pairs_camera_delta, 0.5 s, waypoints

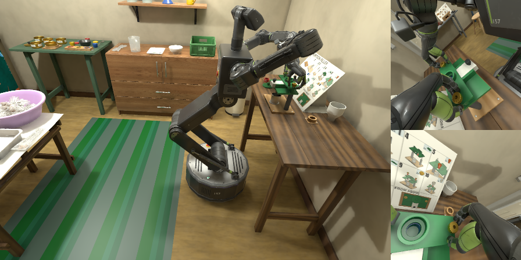R 571 -260 1210, -4 81 59, 85 33 -40, 37, tips 16 22 124, 20 78 126, 6 70 125, -10 41 62, -21 39 56. L 584 -365 1352, -3 80 61, 14 -60 79, 28, tips 15 -26 124, 24 -69 125, 6 -68 125, -10 -43 56, -22 -42 51. Base. Camera 1476, 3 -80 -60

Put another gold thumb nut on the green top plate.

R: position x=+2 y=+0 z=+2 rotation rx=+2.4 ry=-43.2 rz=-32.0 grip=-19 thumb thumb_x=+0 thumb_y=+13 thumb_z=-2 index index_x=+3 index_y=-8 index_z=-1 middle middle_x=+0 middle_y=-5 middle_z=-1 ring ring_x=+0 ring_y=+0 ring_z=-1 little little_x=+0 little_y=+1 little_z=+0 | L: position x=-1 y=+1 z=-1 rotation rx=+1.3 ry=-41.7 rz=-31.7 grip=+3 thumb thumb_x=+0 thumb_y=+1 thumb_z=+0 index index_x=+0 index_y=-1 index_z=+0 middle middle_x=+0 middle_y=-1 middle_z=+0 ring ring_x=+0 ring_y=+2 ring_z=+7 little little_x=+1 little_y=+3 little_z=+6 | base forward=+0 left=-1 turn_left=-0.1
